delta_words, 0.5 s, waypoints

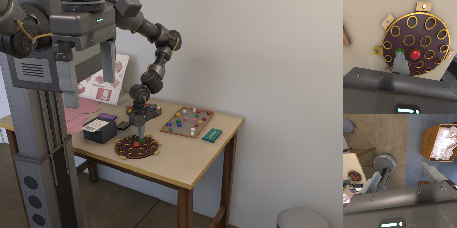R -129 187 510, 0 100 0, -30 0 -96, 110. L -137 739 1355, 1 100 0, -62 0 -79, 0. Base. Camera 779, 0 42 91, 100 0 0

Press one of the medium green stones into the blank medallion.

R right 0 L right 1 down 19 tipaway 0 B500500500
